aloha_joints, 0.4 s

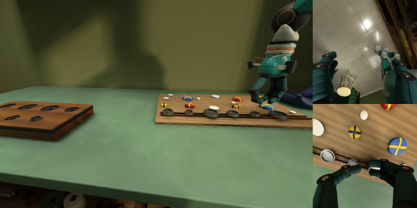R joints 80 132 -97 115 107 -51 106, 247 -578 51, 0 -1 -100, -37 -93 1, 16, tips 0 -17 129, 12 16 131, -12 16 131. L joints -43 96 101 119 -61 115 -48, 272 425 312, 0 1 -100, 12 -99 -1, 126, tips 0 75 145, 12 -74 147, -12 -74 147. Torso joints 411. Base. Head -40 21. Camera 171 -60 199, 72 -60 -36, -64 -77 0
[-0.747, 1.672, 1.759, 2.075, -1.057, 2.010, -0.836, 1.00, 0.000, 0.075, 0.145, 0.012, -0.074, 0.147, -0.012, -0.074, 0.147, 1.398, 2.312, -1.701, 2.013, 1.861, -0.891, 1.846, 0.12, 0.000, -0.017, 0.129, 0.012, 0.016, 0.131, -0.012, 0.016, 0.131, 0.411, 0.000, 0.000, 0.000, -0.698, 0.368]

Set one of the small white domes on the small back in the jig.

[-0.747, 1.673, 1.760, 2.074, -1.057, 2.011, -0.836, 1.00, 0.000, 0.075, 0.145, 0.012, -0.074, 0.147, -0.012, -0.074, 0.147, 1.453, 2.359, -1.893, 1.791, 2.024, -0.870, 1.574, 0.12, 0.000, -0.016, 0.129, 0.012, 0.016, 0.131, -0.012, 0.015, 0.131, 0.410, 0.000, 0.000, 0.000, -0.697, 0.368]
